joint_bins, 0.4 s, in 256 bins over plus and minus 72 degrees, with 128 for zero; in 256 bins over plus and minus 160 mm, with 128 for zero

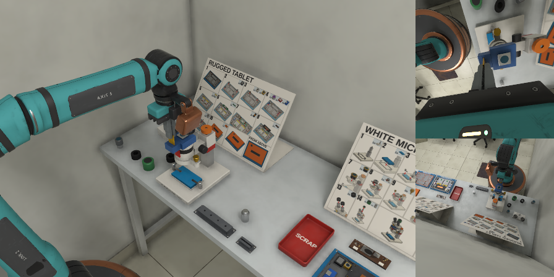R joints -3 -16 110 0 86 87, 498 30 247, 0 0 -100, 99 11 0, 2. Base. Camera 28 -745 934, 49 61 -62, 77 -64 -3

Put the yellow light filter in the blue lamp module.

128 128 129 128 127 128 10 128 128 128
